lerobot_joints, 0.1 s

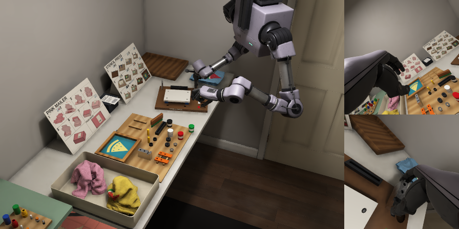R joints -33 15 99 -18 -87 127, 138 -461 93, 0 0 -100, -46 -89 0, 74, tips 15 3 125, 25 91 125, 5 91 125, -12 43 56, -28 40 51. L joints -9 30 136 64 -57 -25, 434 181 411, 35 -41 -84, -54 65 -54, 40, tips 15 -19 124, 23 -74 126, 5 -74 125, -11 -40 66, -27 -38 59. Torso joints 763. Base. Camera 1138 1569 1450, -30 -75 -59, -93 37 1
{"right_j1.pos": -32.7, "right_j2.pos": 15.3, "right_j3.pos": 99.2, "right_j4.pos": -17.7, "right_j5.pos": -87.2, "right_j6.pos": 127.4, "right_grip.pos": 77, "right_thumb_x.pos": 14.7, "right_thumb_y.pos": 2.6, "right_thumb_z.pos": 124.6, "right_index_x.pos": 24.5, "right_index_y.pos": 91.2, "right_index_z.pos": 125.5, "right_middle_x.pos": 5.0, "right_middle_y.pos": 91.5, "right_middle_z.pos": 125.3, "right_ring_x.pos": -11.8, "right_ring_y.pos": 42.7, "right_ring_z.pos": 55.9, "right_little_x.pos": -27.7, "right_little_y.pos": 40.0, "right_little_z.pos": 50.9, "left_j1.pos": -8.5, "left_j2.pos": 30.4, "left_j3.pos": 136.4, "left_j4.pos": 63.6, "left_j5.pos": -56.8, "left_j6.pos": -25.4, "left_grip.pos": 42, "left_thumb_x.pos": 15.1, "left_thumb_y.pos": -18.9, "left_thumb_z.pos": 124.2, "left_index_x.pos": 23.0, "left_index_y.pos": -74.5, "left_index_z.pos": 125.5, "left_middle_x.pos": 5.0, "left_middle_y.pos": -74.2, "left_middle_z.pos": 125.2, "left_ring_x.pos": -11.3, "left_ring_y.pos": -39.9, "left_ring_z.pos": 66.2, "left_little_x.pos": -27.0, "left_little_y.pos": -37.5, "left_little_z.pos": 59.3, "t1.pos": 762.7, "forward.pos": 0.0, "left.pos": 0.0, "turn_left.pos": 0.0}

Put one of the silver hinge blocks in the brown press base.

{"right_j1.pos": -32.3, "right_j2.pos": 15.0, "right_j3.pos": 97.9, "right_j4.pos": -18.0, "right_j5.pos": -86.3, "right_j6.pos": 127.5, "right_grip.pos": 62, "right_thumb_x.pos": 18.5, "right_thumb_y.pos": 40.3, "right_thumb_z.pos": 119.6, "right_index_x.pos": 22.6, "right_index_y.pos": 71.5, "right_index_z.pos": 125.2, "right_middle_x.pos": 5.0, "right_middle_y.pos": 74.1, "right_middle_z.pos": 123.1, "right_ring_x.pos": -11.6, "right_ring_y.pos": 42.4, "right_ring_z.pos": 56.2, "right_little_x.pos": -27.5, "right_little_y.pos": 40.0, "right_little_z.pos": 50.8, "left_j1.pos": -8.5, "left_j2.pos": 30.3, "left_j3.pos": 136.4, "left_j4.pos": 63.6, "left_j5.pos": -56.8, "left_j6.pos": -25.5, "left_grip.pos": 42, "left_thumb_x.pos": 15.2, "left_thumb_y.pos": -19.7, "left_thumb_z.pos": 124.5, "left_index_x.pos": 23.4, "left_index_y.pos": -73.8, "left_index_z.pos": 125.6, "left_middle_x.pos": 5.0, "left_middle_y.pos": -74.0, "left_middle_z.pos": 125.2, "left_ring_x.pos": -11.5, "left_ring_y.pos": -40.2, "left_ring_z.pos": 66.0, "left_little_x.pos": -27.3, "left_little_y.pos": -37.7, "left_little_z.pos": 59.0, "t1.pos": 762.7, "forward.pos": 0.2, "left.pos": 0.2, "turn_left.pos": 0.0}
